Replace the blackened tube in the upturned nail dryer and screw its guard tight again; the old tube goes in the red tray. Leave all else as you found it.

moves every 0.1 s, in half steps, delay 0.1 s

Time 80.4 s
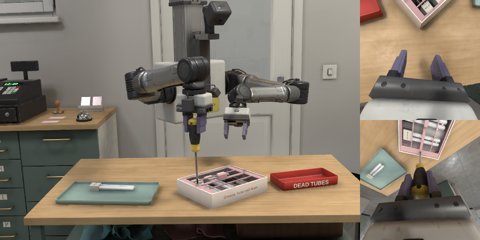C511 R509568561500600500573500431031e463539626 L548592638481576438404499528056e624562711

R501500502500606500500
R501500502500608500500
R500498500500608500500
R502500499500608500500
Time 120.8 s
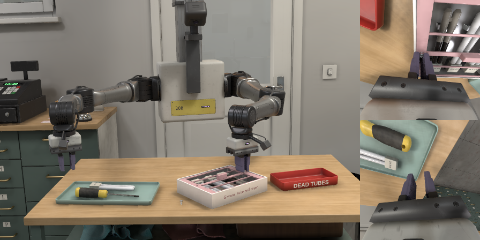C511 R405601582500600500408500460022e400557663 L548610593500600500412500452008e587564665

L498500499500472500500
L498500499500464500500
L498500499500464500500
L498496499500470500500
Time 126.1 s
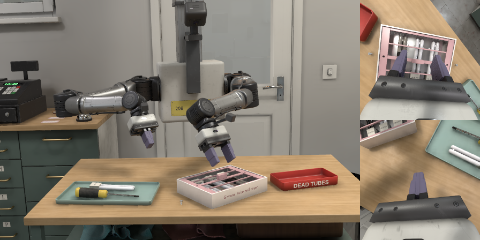C511 R471593616533577445414500449000e383562679 L531598573536579450419500441055e561557663

L502540499
L501544502
L500536500
L500524500
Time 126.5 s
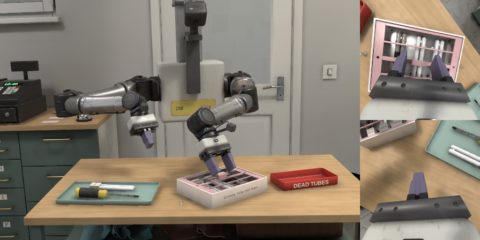C511 R471593616533577445414500449000e383562679 L532607573536579450419500441055e561562663

L500512500
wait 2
L500500500500500500460
L500500500500500500460
L500500500500500500460
hold
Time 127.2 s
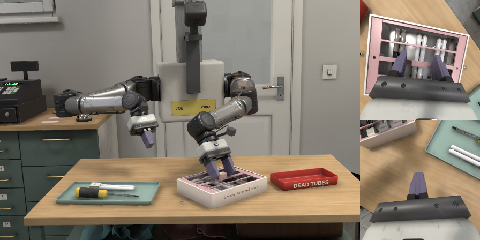C511 R471593616533577445414500449000e383562679 L531608573536579450419500442055e561563663

L500500500500500500460
L500500500500500500460
L500500500500500500464
hold
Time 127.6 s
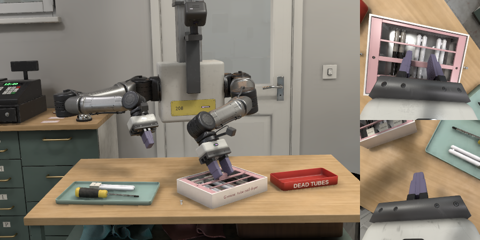C511 R471593616533577445414500449000e383562679 L531608573536579450419500442035e561563663

hold
L500494500
L500486500
L502482499
L502482499
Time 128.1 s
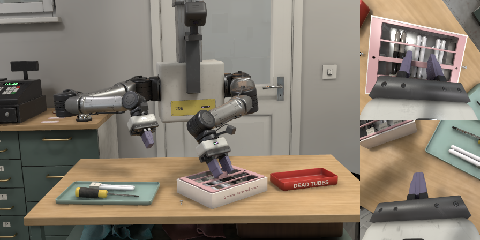C511 R471593616533577445414500449000e383562679 L532605573536579450419500441035e561561663

L500488500
hold
hold
L495488510
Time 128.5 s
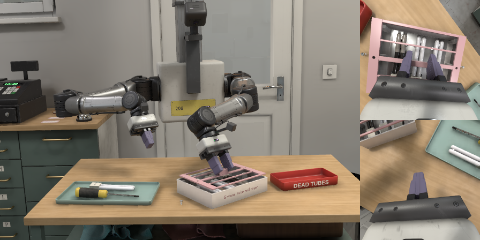C511 R471593616533577445414500449000e383562679 L531604573536579450419500442035e561561663

L489480526
L477484557
L467494587
L463500601
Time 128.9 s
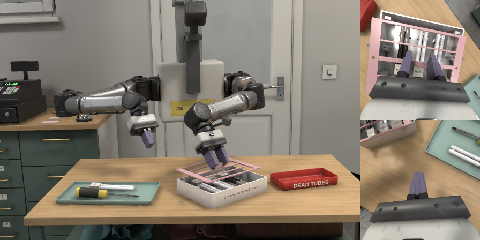C511 R471593616533577445414500449000e383562679 L527601585536579450419500442035e571557663

L461502603
L460502604
L459502602
L460512599
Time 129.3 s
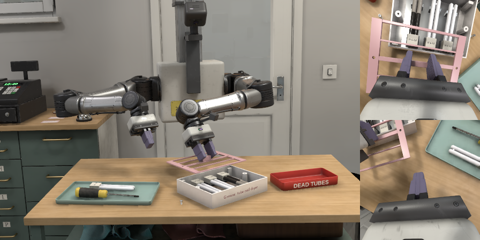C511 R471593616533577445414500449000e383562679 L517601610536579450419500442035e576556663

L464528590
L475558557
L490578524
L497566505
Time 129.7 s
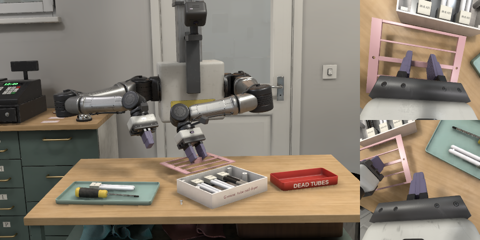C511 R471593616533577445414500449000e383562679 L513614620536579450419500441035e575563663

L500540500500500500521
L500518500
hold
L498500501
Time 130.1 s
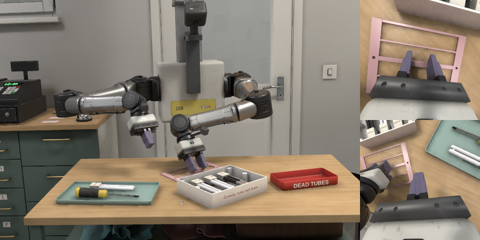C511 R471593616533577445414500449000e383562679 L513618620536579450419500441038e574566663

hold
hold
hold
hold
R510500491498494499500 L500482500
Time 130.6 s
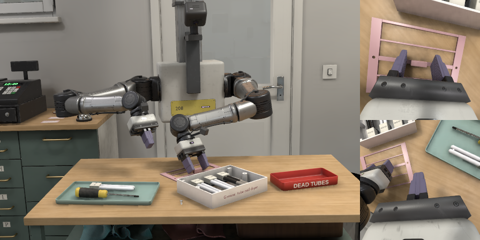C511 R471593616533577445414500449000e383562679 L513618620536579450419500442056e574566663

R523500481497486497500 L501462498
R540502467496476495500 L507436490
R553502459496468493500 L517422480500500500495
R557502454496464493500 L535436456502500501500
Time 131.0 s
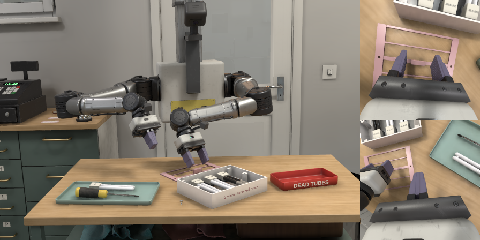C511 R477593611542575448421501438000e387564674 L514607619536579450419500442056e576559663

R559502453494464493500 L551462433503500503491
R559500453494464493500 L558478422503500503500
R558500456495464491500 L560486422502500501496
R556502456495464491500 L559496424502500501500
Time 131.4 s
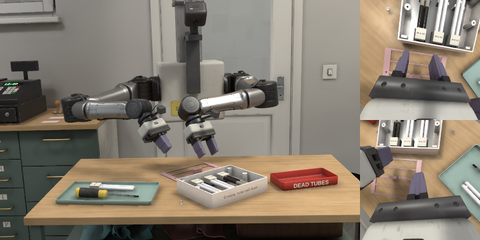C511 R491593599561570461444503417000e398566666 L526599603535581452419500442043e582556664

R556502456494464493500 L553506430503500503500
R556502456494464493500 L531522457
R556502456493464492500 L512534484
R554512457494466493500 L500526500
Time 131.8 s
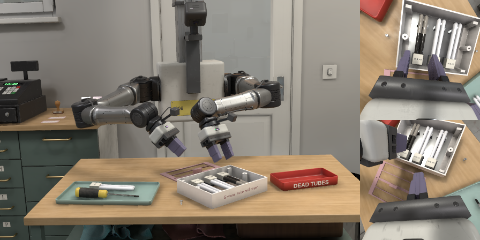C511 R504594590573564477469502405000e412571658 L534603593533582454419500442043e583559664

R549520461494468493500
R531532476496480495500
R512538490498492499500 L500500500
R500526500
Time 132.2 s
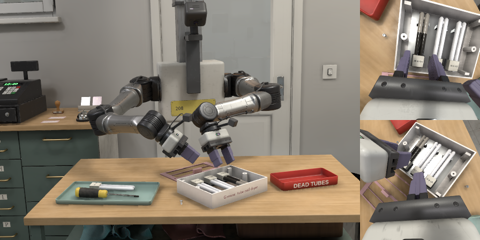C511 R511599584578561487484500401000e424577654 L534604593533582453419500442043e583559664

hold
R498500499
hold
hold
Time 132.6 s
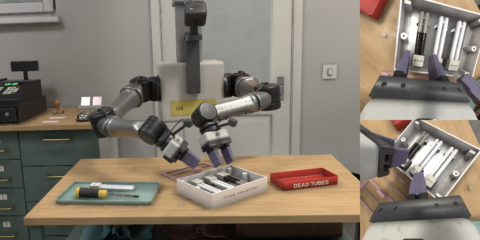C511 R511601584578561487484500401000e424577654 L534604593533582453419500442043e583559664

hold
R500508500 L500512500
R500518500 L502526499
R502526501 L502534499
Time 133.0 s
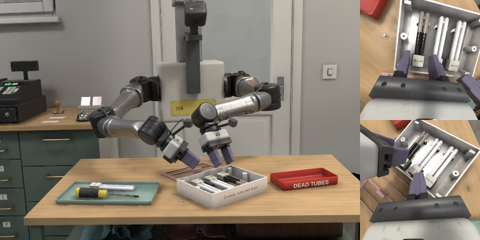C511 R511602584578562487484500401000e424578654 L534606593533582454419500442043e583561664

R502528501 L500536500
R500526500 L500530500
R499522498 L500522500
L500512500
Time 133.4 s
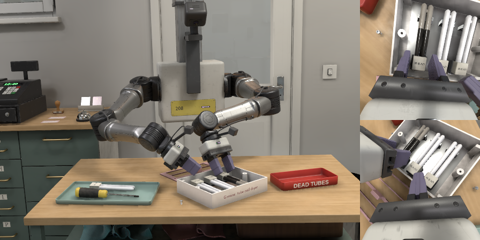C511 R511607584578561487484500401000e425581655 L534613593533582454419500442043e583564664

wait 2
L500498500500500500460
L500498500500500500460
L500500500500500500460
Le498492499
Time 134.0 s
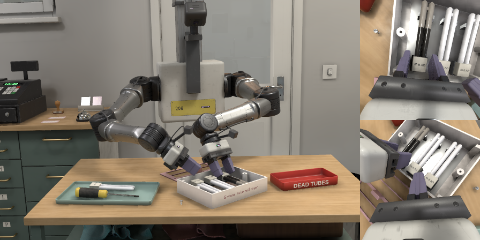C511 R511607584579561488484500401000e425581655 L534614593533582454419500442043e583565664

L501500502500500500461
L501498502
hold
hold
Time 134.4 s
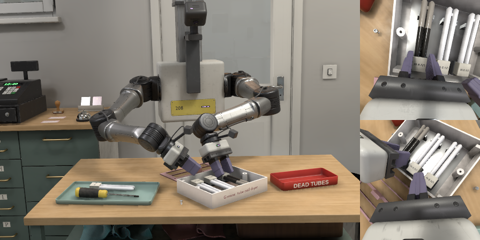C511 R511607584579561488484500401000e425581655 L534614593533582453419500442031e582563664

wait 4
L500494500
L500488500
L501482502
L501480502
L500480500
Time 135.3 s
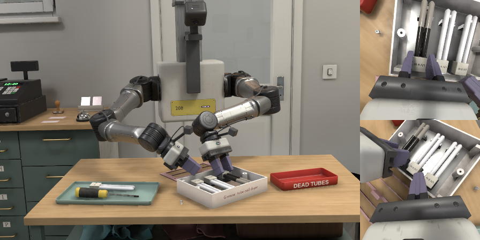C511 R511607584579561488484500401000e425581655 L534611593533582454419500442031e583562664

L500484500
hold
hold
hold
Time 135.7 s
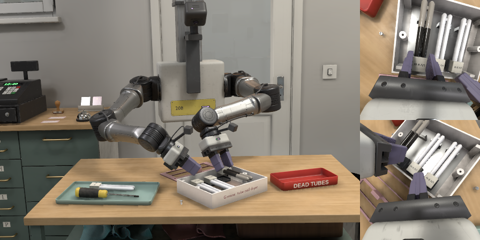C511 R511607584579561488484500401000e425581655 L534608593533582453419500442031e583560664

R499502498 L500480500
R496484499499500504507 L504462501500502500500
R479456498499500504500 L520462498500514500500
R456440498500500506510 L540472494500528500500
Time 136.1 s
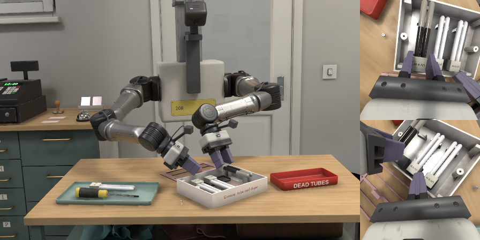C511 R509602584577562488484500401000e423578654 L536602593531582452416500445031e586557664

R427462501501498512500 L551484495500534500500
R409492502503498516516 L553494497500536500500
R398508501503498518500 L552498499500536500500
R398506499503498518507 L551498497498536501500
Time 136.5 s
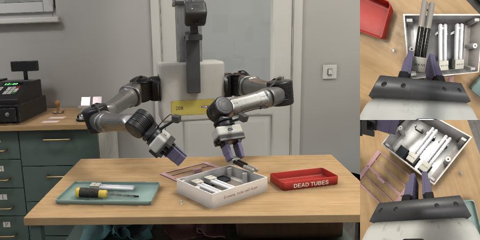C511 R493598584571569489485500401016e413573657 L546600592519582446406500466031e602556669

R398506499503498518500e456478519 L553498495498536501500
R398506499503498518506e459478518 L553500497500536500500
R398506501503498516500e462482520 L554500499500536500500
R398506501501496516506 L552498499500536500500
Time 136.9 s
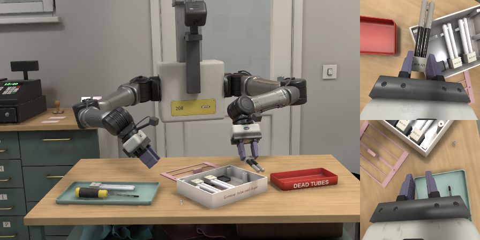C511 R471599584562578491486500401029e404568661 L557600592504582442400500493031e616556675

R398506499501496518500 L553498497500536500500
R399506498503498518506 L553500497500536500500
R404514499503498516500 L554500499500536500500
R415526500503498516500 L552498499500536500500
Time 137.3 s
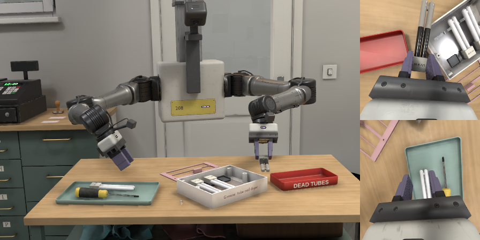C511 R448600584552585494489500401041e399566665 L569599591488582444402500520031e626558682

R450536500 L554498499500536500500
R484536501 L554498499500536500500
R500524500 L554498501499536498500
L554500501499536498500
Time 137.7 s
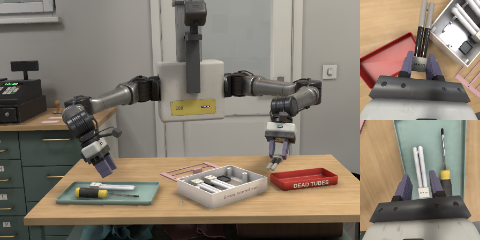C511 R439608584547588495489500401041e398568666 L582599591472582450413500549031e632560687

L554498499500538500500
L552498499500538500500
L552498501499536498500
L554498501499536498500
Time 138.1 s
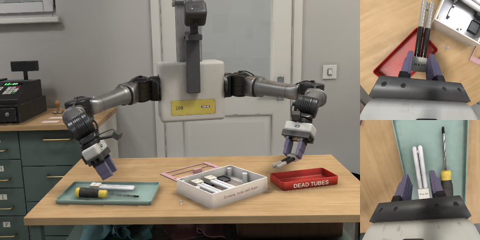C511 R439608584547588495489500401041e398568666 L593598591459582460430500571031e633563689

L554500501500538500500
L552502501500538500500
L552506501500536500500
L549516502499532498500
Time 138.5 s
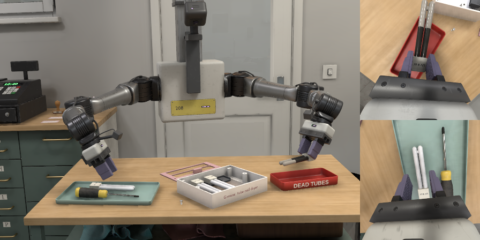C511 R439608584547588495489500401041e398568666 L604599591450582471449500586031e630564686

L530530502499520498500
L511536501500508500500
L502526499
hold
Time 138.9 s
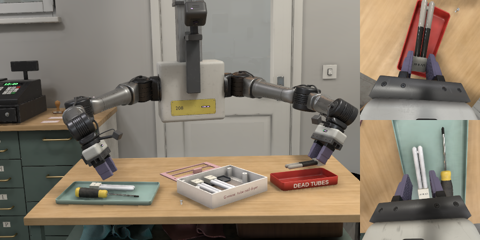C511 R439608584547588495489500401041e398568666 L609605592447582478460499592031e627567683

L500500500
L500500500
hold
hold
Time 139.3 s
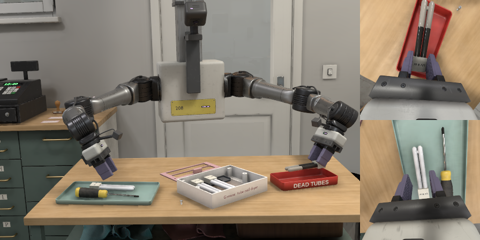C511 R439608584547588495489500401041e398568666 L609605592447582477460500592031e627567683

L500514500
L501528498500502500500
L501540498
L499544498
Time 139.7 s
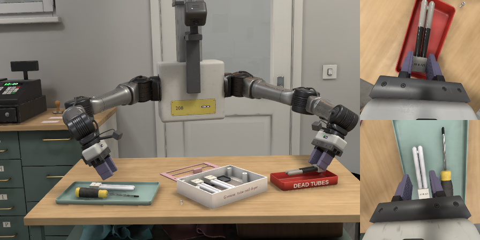C511 R439608584547588495489500401041e398568666 L610610591447582478461500592031e625569683

L500536500
L500526500500500500512
L500512500
hold
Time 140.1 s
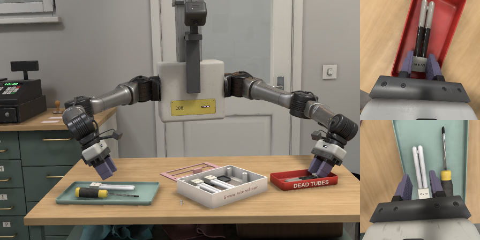C511 R439608584547588495489500401041e398568666 L609616591447582478461500592035e624572682

hold
hold
hold
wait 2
R500514500 L500486500
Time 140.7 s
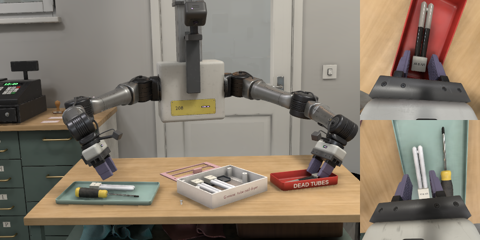C511 R439608584547588495489500401041e398568666 L609616591447582478461500592043e624572682

R500528500 L500470500
R502538501 L502448499
R502540501500502500500 L502434499
R500534500 L500442500
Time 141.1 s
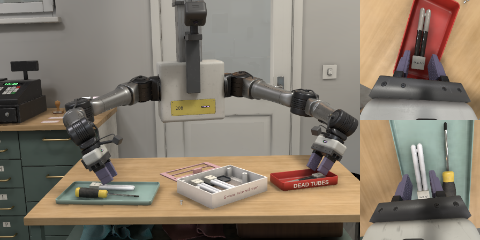C511 R440615584547588495489500401041e398571666 L610606591447582478461500592043e626567683

R500524500 L498462501
L500482500
R500504500 L500494500
hold
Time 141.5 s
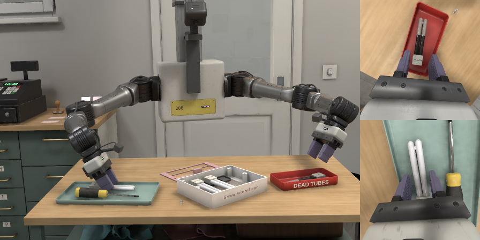C511 R440618584547588495488500401041e399573666 L610601591447582478461500592043e626565683

R500500500500500500460
hold
hold
hold
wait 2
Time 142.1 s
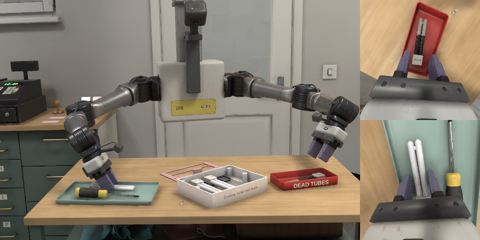C511 R440618584547588495488500401027e399573666 L610601591447582478461500592043e626565683

hold
hold
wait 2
R500480500
R504456501
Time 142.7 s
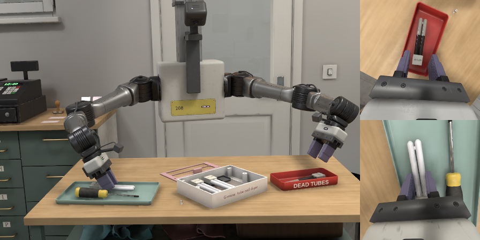C511 R440617584547588495488500401026e398572666 L610601591447582478461500592043e626565683

R520436498500504500500
R544430500500510500500
R575452501500518500500
R600480500500524500500
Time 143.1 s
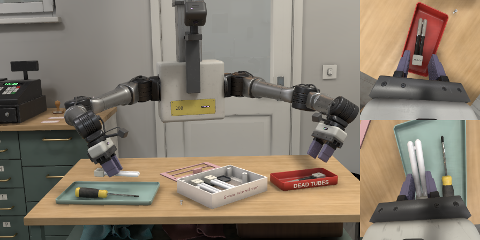C511 R449604584546588491481500402026e399567665 L609601591447582478461500592043e626565683

R611496501499526498500
R610496499499524498500e535492477
R608496499499524498500
R608496499499526498500
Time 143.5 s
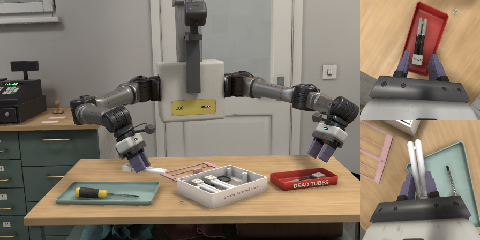C511 R473603584544588482463500407026e407566660 L610601591447582478461500592043e626565683

R606496500499526498500
R608496499499526498500
R608496499498526499500
R608496499498526501500
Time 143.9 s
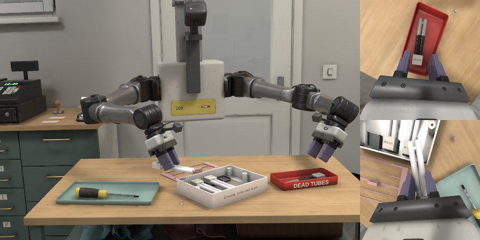C511 R500602584540587472443499418026e420565654 L610601591447582478461500592043e626565683

R606496500500526500500
R607496502499526498500
R607496502499526498500
R606496500499526498500
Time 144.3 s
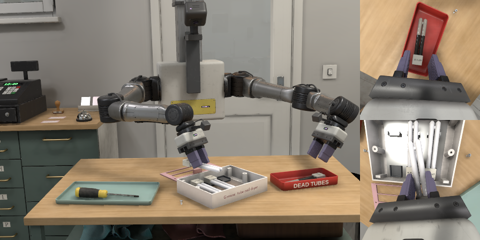C511 R523602584534587465428500430026e438563649 L609601591447582478461500592043e626565683

R604498501500526500500
R596504501498524501500
R565518502498514499500
R527530500499506498500
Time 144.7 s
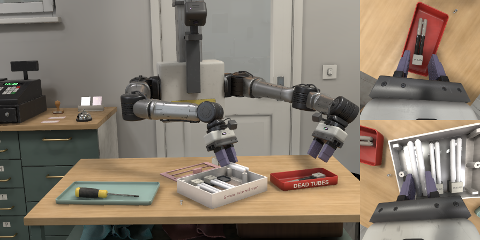C511 R541604584530587460419500441026e458562648 L610601591447582478461500592043e626565683

R504524499
hold
R500500500
hold
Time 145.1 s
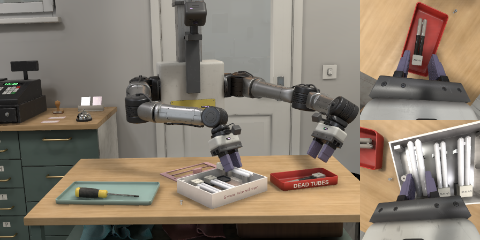C511 R541606584529587460419500442026e459564648 L609601591447582478461500592043e626565683

hold
hold
R499508498495500506500 L488500503498494501500
R499518496491500511500 L475498507498488501500e530494523
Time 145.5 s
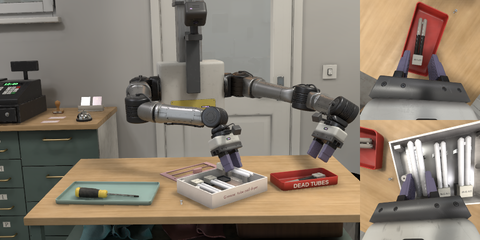C511 R540607584528587458419498441026e459564648 L608601591447582477460500591043e627565684

R500526500489500512500e511496501 L456500515500478500500e539496534
R500528500489500512500 L439498520500470500503
R500524500 L430498523498466501500
R500520500 L428500525498466501500
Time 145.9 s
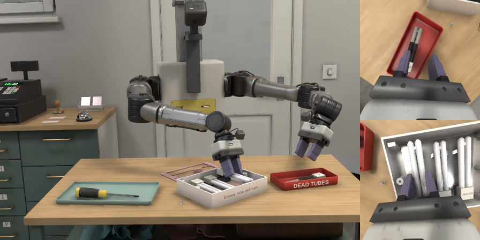C511 R541613584522585453419488442026e461564648 L597601595453582466442501581043e635564691

R502510501 L428498525499466502500
R503504503 L430498523501464502500
R502502501504500493500 L430498523500464500500
R500502500509500487500 L430498523498466501500
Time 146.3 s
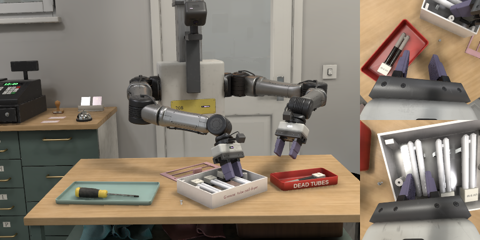C511 R541614584523585454419490442026e461566648 L581601601464581454422502563046e638561693

R498504501511500486500 L430498525499466502500
R497506503508500491500 L436500523501466502503
R497508503505502496500 L451500517500474500500
L468498512500484500500e488488487
